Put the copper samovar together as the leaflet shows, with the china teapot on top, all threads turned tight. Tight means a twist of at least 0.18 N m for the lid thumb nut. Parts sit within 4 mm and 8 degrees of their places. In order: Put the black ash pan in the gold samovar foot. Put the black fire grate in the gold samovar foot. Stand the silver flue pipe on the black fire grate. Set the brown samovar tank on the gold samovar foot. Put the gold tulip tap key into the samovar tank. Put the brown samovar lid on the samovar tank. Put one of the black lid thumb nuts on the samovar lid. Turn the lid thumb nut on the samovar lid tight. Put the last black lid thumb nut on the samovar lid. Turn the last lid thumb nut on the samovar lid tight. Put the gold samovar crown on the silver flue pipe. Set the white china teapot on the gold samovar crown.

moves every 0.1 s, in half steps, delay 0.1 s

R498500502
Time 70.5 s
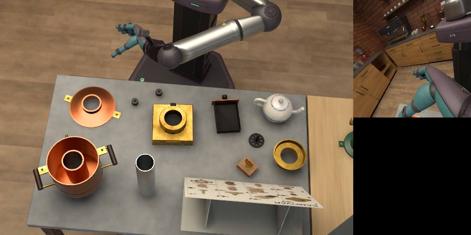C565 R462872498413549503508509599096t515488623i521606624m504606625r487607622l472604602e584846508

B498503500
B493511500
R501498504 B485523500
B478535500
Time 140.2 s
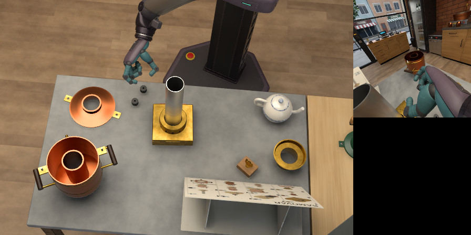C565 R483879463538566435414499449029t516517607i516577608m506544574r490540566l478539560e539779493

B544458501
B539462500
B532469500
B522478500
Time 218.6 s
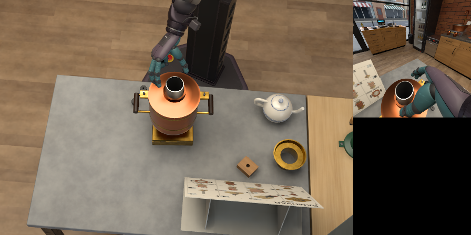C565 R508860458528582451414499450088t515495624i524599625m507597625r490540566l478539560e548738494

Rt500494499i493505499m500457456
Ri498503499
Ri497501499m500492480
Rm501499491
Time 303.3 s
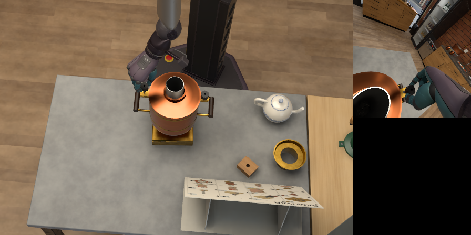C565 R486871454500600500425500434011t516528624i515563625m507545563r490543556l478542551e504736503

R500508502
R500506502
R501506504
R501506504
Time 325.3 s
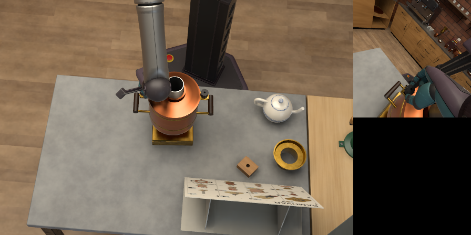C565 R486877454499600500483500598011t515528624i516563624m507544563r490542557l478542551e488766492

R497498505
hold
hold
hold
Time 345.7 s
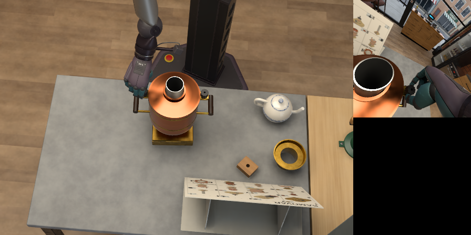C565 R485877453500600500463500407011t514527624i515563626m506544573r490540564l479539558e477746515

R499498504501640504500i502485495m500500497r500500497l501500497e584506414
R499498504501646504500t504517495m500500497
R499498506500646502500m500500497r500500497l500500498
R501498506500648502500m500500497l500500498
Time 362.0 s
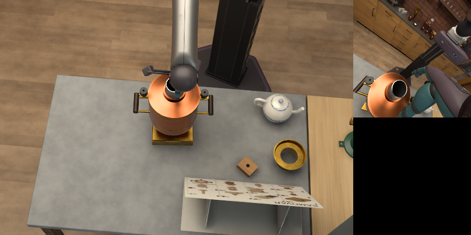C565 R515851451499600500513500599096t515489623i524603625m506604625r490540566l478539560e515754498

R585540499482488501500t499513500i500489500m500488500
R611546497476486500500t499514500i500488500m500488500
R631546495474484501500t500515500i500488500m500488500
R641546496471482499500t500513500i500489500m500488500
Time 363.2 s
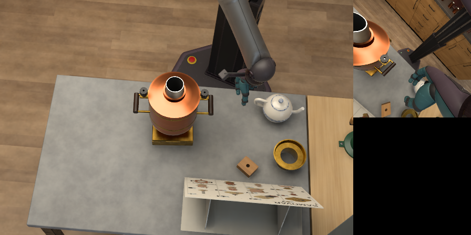C565 R568873447504593464490536593033t515524624i523572625m506572625r490540566l479539559e533753488

R606610500472482493500t500493502i501502501r500500501l500500501e586556444
R602614501472482493500r500500501
R600618501472482493500
R597618499472482493500
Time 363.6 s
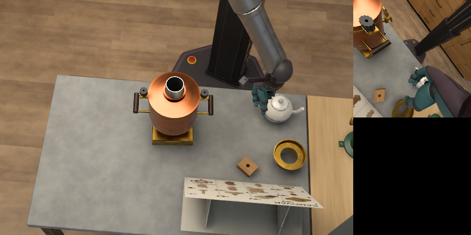C565 R585889446510587452483550585035t515522625i524572625m506572625r490540566l479539559e545761479

R595620498474484492500
R588616495475484494500
R576606491479486496500
R558590486483490497500
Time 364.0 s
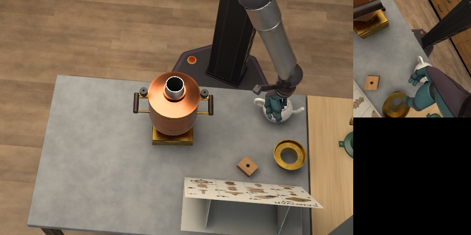C565 R601907444518579441478561576035t515522625i524572625m506572625r490540566l479539559e562772473

R538572483
R519554482
R508532488
hold
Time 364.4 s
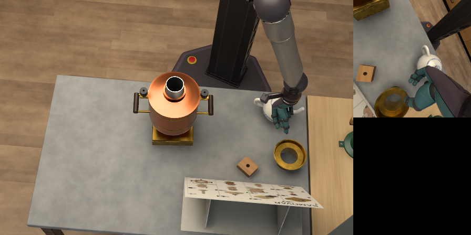C565 R608920442522575437476567570035t515522625i524572625m506572625r490540566l479539559e574783471

hold
R500500502
hold
hold
R501514494500498500500
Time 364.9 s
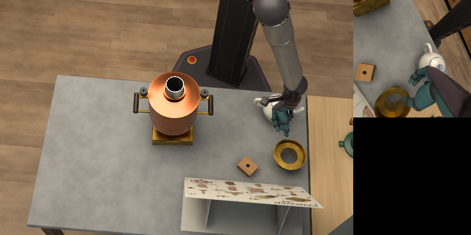C565 R609922441522574437476567570035t515522625i524572625m506572625r490540566l479539559e574785471

R504528485
R506542479
R508544474
R506542477
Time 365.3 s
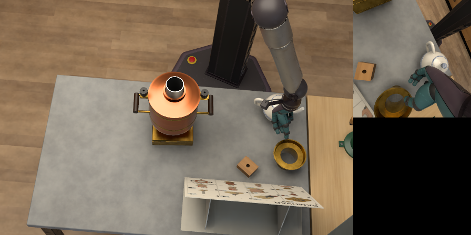C565 R609925439522574437475567570035t515522625i524572625m506572625r490540566l479539559e573790471

R507536481
R505530485
R504524487
hold
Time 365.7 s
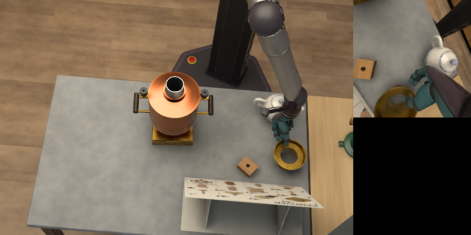C565 R611932435522575437475567570035t515522625i524572625m506572625r490540566l479539559e572797471

hold
hold
hold
Rt500507500i500495500m500495500
hold
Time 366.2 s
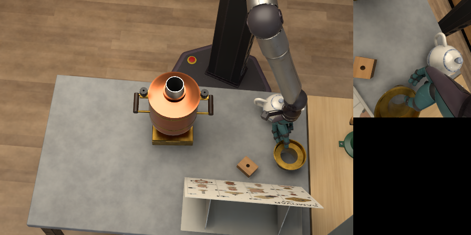C565 R611934434522574437475567570035t515522625i524572625m506572625r490540566l479539559e572800471

Rt500507500i500495500m500495500
Rt500506500i500495500m500495500
Rt500505500i500495500m500495500
Rt500505500i500495500m500495500
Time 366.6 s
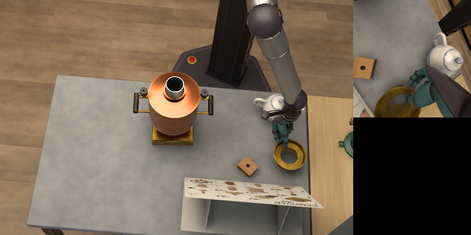C565 R611934434522574437475567570021t515529625i524566625m506566625r490540566l479539559e572800471

Rt500506500i500494500m500495500
Rt500506500i500494500m500495500
Rt500501499i500494500m500495500
Ri500494500m500495500
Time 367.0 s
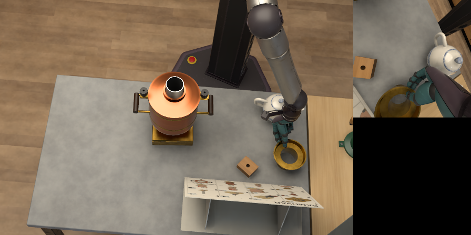C565 R611934434522574437475567570010t515534625i524559626m506559625r490540566l479539559e572800471

Ri500494500m500495500
Ri499495500m500495500
Rt500507498i499496498m500498498
Rt500510498i498496498m500498498r500500498l500500499
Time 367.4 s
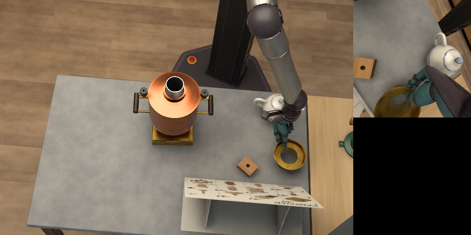C565 R611934434522574437475567570005t515534624i524553626m506554626r490540566l479539559e572800471

Rt501512497i499495498m500497498l500500498
Ri498494498m499495498r500500497l500500497
Rt501511497i498493498m499494498
Rt501512496i498492497m499493497r500501498l500500498
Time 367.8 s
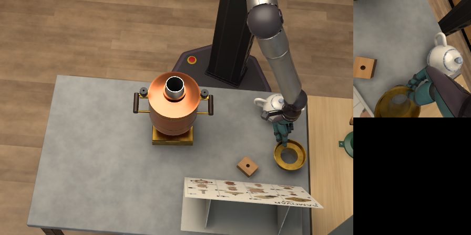C565 R611934434522574437475567570001t515537624i524553626m506554625r490540564l478539558e572800471

Rt501513496i498491497r500501498
Rt502514495i498491496
Rt502515494i498491496m500493496l501501499
R500496502t502516494i498490496m500492496r500501499
R498474502t502517494
R496448503
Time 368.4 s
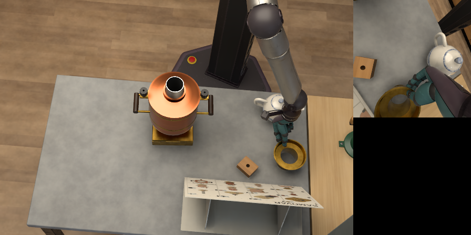C565 R611934434522574437475567570000t515538624i524552626m507553625r490541561l479540555e572800471

R487418506500504500500t502518493i496489495m499491495r500500499l500500499e490420500
R476398512500508500500t502519493i496488495m499490495r500500498
R462380517500514500500t502520492i496487494m499489494l500500499
R451370521500520500500t502521491l500500499
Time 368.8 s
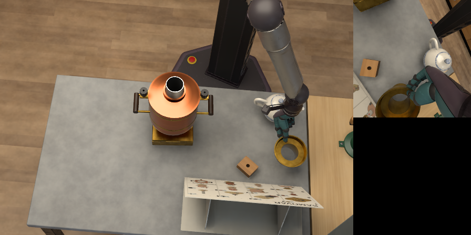C565 R609922435521574437476567571000t515538624i523552626m507553625r490542560l479541554e571791470

R443362524500524500500t502522491i497486494m498488494
R439358525500524500500t503523490m497488493
R437356525500526500500t503524490m496487493r499501499
R437354525500526500500t503525489m496486492l500501499e446372554
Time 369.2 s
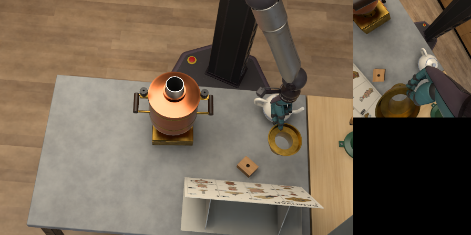C565 R601902437514575435485567573000t516538624i525551626m509553625r490542559l478541553e564771474

R437354525500526500500t503526488i494485493
R437354525500526500500
R438354527500526500500t503527487i495483492r500500499
R435354525498526500500t502527487i499480491m499486492
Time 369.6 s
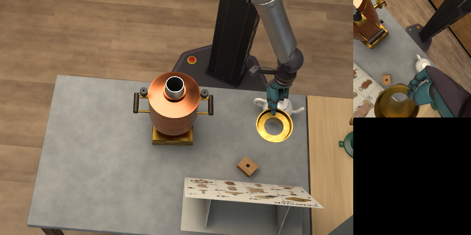C565 R591880441505575434495566575000t517539623i519553626m506552625r490542558l478541553e556751482

R435354525498526500500t501528486i498480490m498486491l500500499
R433356526498526500500t501529486m499485491r500501499
R426366529500526500500t501530485
R414380533500526500500
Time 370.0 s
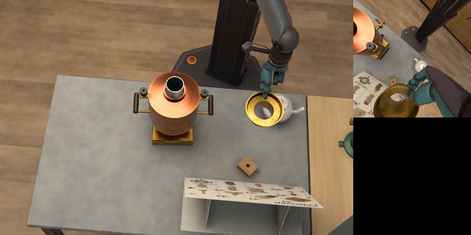C565 R581858444496574433505567574000t517539623i524552626m507552625r490543557l478542552e546735496

R399404538500528500500
R386428542500528500500
R372454547500528500500e470456586
R363474550500526502500e471466578
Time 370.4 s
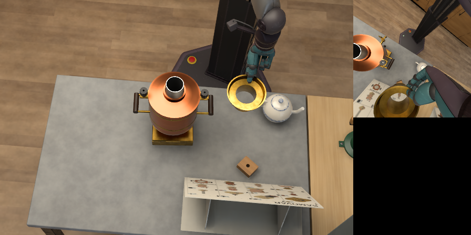C565 R565843449486575435516567573000t517539623i524552626m506552625r490543557l478542552e539724512

R355488554498526502500
R351494554498526502500
R351498556498528500500
R355498554500528500500
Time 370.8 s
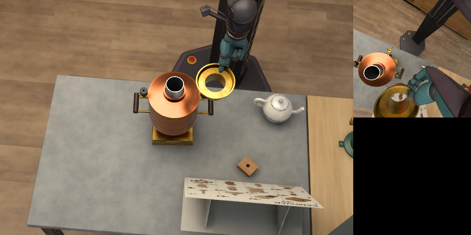C565 R543841456477574437526567570000t517540623i524552626m506552625r490543557l478542552e534720524

R369500549500526500500
R386500542500522500500t500530485m499484490r500500499l500500499
R414510533498516500500
R443522524498512502500
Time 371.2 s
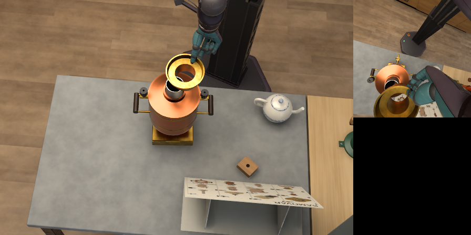C565 R523842463470575441535566566000t517539623i524552626m506552625r490543556l478542551e529719532

R468534514
R487540508
R497532505
R501518504500500500500t499529485
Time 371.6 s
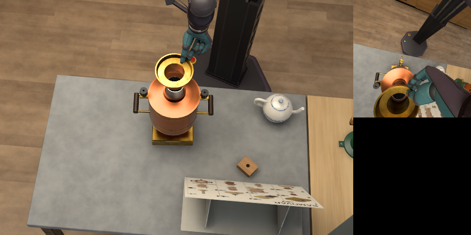C565 R517847465467574442537567564000t517539623i524552626m506552625r490543556l478542551e525721531

hold
hold
hold
hold
R500500500496500503500
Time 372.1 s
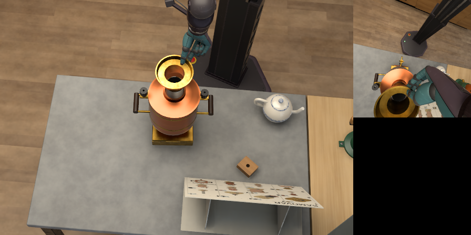C565 R518848466467575442537567565000t516540623i524552626m506552625r490543556l478542551e525722530

R504502497493500505500
R505504495489500506500
R507508495
R504512497492500503500
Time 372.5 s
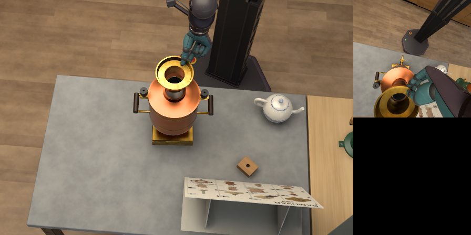C565 R518849465465572440536570562000t516540623i524552626m506552625r490543556l478542551e526722529

R504514499t498529486
R502514502
R503514504
R501514504498500500500
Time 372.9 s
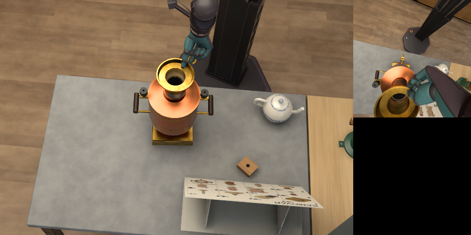C565 R518851464465570438535571561000t516539623i524552626m506552625r490543556l478542551e526722527

R500514502
R500514502
R500514502
R500514502
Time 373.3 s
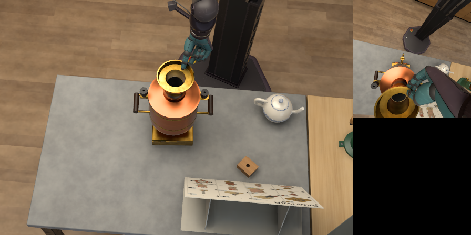C565 R518854464465570438535571561000t516539623i524552626m506552625r490543556l478542551e526723525

R501514504
R501514504
R501514504
R501516504
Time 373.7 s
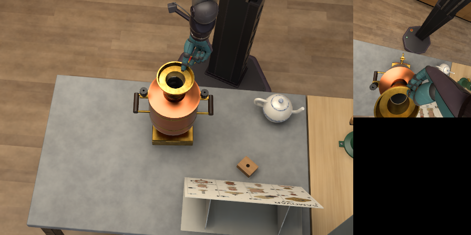C565 R518856464465570438535571560000t516539623i524552626m506552625r490543556l478542551e526724523

R500516502
R500514502
R500514502
R500514502t497529486
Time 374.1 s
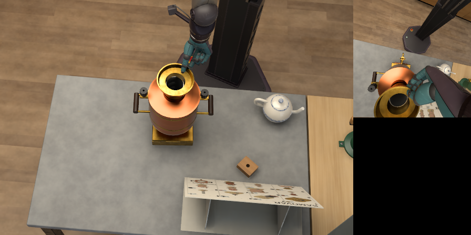C565 R519859464465570438535571560000t516539623i524552626m506552625r490543556l478542551e525726521

R501514504
R500514502
R500510502
hold
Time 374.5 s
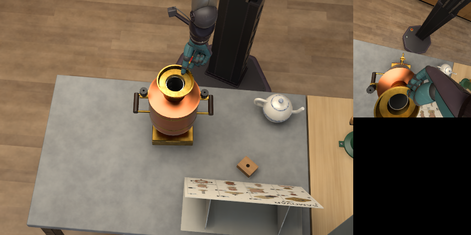C565 R518861464465570438535572560000t515539623i524552625m506552625r490543556l478542551e525727519

R500498502
hold
hold
hold
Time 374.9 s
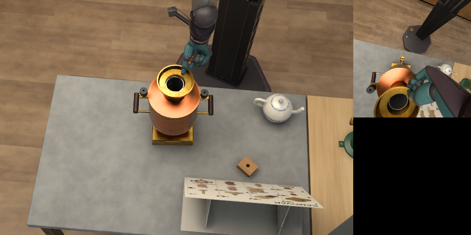C565 R519861464465570438535572560000t515539623i524552625m506552625r490543556l478542551e525727519

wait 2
Rt498515494i498491496m499492495
Rt501500500i500499500m500499500
Rt500498500i500502500m500502500
Rt500496500i500504500m500504500
